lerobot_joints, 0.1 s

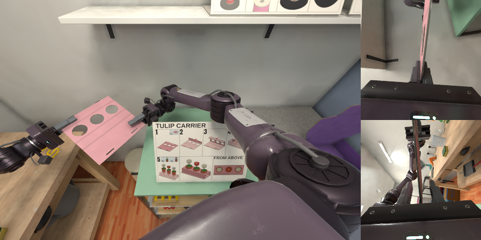R joints 69 28 -84 46 -64 82 -94, 556 -59 1093, -25 97 5, 22 10 -97, 38. L joints 43 43 -39 72 -38 39 118, 663 137 1139, 41 -91 -1, 21 10 -97, 2. Torso joints 834. Base. Head -32 47. Camera 125 -40 1544, 57 -35 -74, -52 -85 0
{"right_j1.pos": 69.3, "right_j2.pos": 27.6, "right_j3.pos": -84.1, "right_j4.pos": 45.7, "right_j5.pos": -64.2, "right_j6.pos": 82.2, "right_j7.pos": -94.2, "right_grip.pos": 34, "left_j1.pos": 43.3, "left_j2.pos": 42.6, "left_j3.pos": -39.4, "left_j4.pos": 72.3, "left_j5.pos": -38.0, "left_j6.pos": 38.6, "left_j7.pos": 118.1, "left_grip.pos": 2, "t1.pos": 833.8, "forward.pos": 0.0, "left.pos": 0.0, "turn_left.pos": 0.0, "pan.pos": -31.6, "tilt.pos": 47.4}

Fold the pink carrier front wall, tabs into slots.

{"right_j1.pos": 68.3, "right_j2.pos": 26.7, "right_j3.pos": -81.4, "right_j4.pos": 45.5, "right_j5.pos": -67.4, "right_j6.pos": 79.8, "right_j7.pos": -96.5, "right_grip.pos": 34, "left_j1.pos": 43.3, "left_j2.pos": 42.5, "left_j3.pos": -39.4, "left_j4.pos": 72.2, "left_j5.pos": -38.0, "left_j6.pos": 38.6, "left_j7.pos": 118.1, "left_grip.pos": 0, "t1.pos": 833.7, "forward.pos": 0.0, "left.pos": 0.0, "turn_left.pos": 0.0, "pan.pos": -31.5, "tilt.pos": 47.4}
